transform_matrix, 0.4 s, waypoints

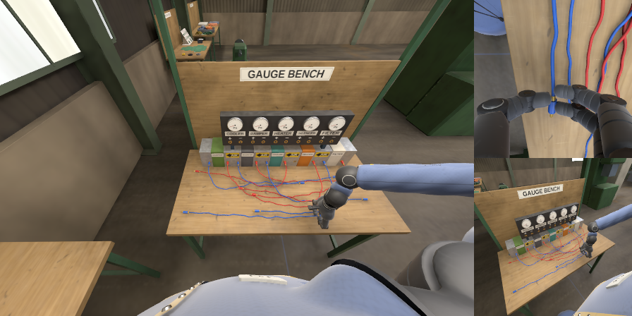R 418 -499 43, 8 -13 -99, 98 -19 11, 4, tips 0 -14 159, 15 11 159, -15 14 160. Base. Camera 133 -21 883, 67 -9 -73, -14 -99 -1
matrix: 0.204 0.975 0.083 0.418 0.972 -0.191 -0.135 -0.499 -0.116 0.108 -0.987 0.043; gripper: 0.004; thumb: 0.000 -0.014 0.159; index: 0.015 0.011 0.159; middle: -0.015 0.014 0.160
base: 0.000 0.000 0.000

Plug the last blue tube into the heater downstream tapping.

matrix: -0.024 0.994 0.102 0.455 0.990 0.038 -0.135 -0.504 -0.138 0.098 -0.986 0.072; gripper: 0.000; thumb: 0.000 -0.009 0.155; index: 0.015 0.008 0.158; middle: -0.015 0.007 0.158
